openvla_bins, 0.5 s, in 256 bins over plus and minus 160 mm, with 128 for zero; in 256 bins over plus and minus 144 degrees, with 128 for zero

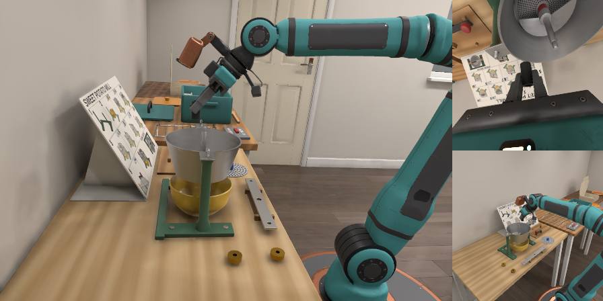R -77 -111 800, -69 69 23, 5 35 -93, 20. Camera 425, 8 -94 -34

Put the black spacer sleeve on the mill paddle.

141 139 102 128 127 128 0
